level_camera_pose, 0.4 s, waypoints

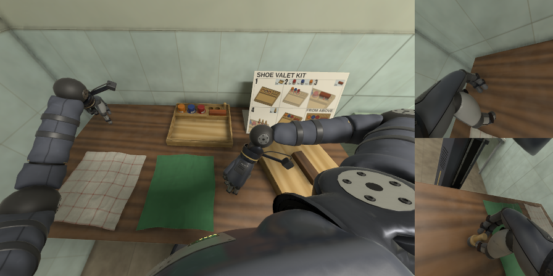R 110 528 179, 0 100 0, -66 0 -75, 12, tips 16 33 124, 24 61 125, 6 59 125, -10 40 66, -22 39 59. L -445 429 456, 0 100 1, 55 1 -83, 51, tips 15 -14 124, 24 -79 125, 7 -80 126, -10 -40 66, -21 -40 59. Base. Head -22 52. Camera 584, 0 79 62, 100 0 0
R527632295500600500434500425012t500500500i500500500m500500500r500500500l500500500 L389607364500600501555501417051t500500500i500500500m500500500r500500500l500500500 B500500500 E500500

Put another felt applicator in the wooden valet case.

R528632295500600500434500425000t500504499i499498500m500496499r500501499
